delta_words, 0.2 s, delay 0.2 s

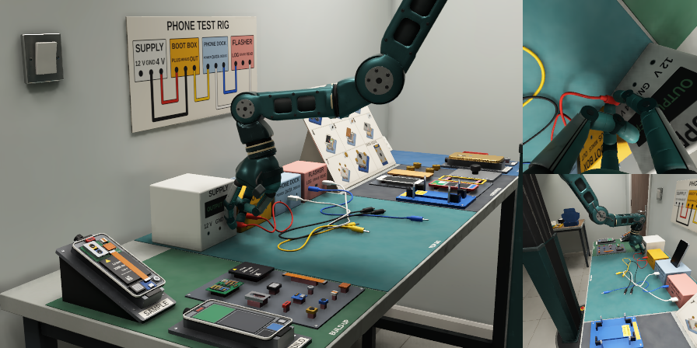R -48 413 1396, -34 92 19, -81 -39 44, 20, tips 0 29 107, 13 8 155, -9 5 153. Base. Camera 454, 0 22 98, 100 1 0

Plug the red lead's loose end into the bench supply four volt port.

R left 4 away 2 tipaway 2 tipleft 3 close 15t500500501i484490492m514493492 B500500500
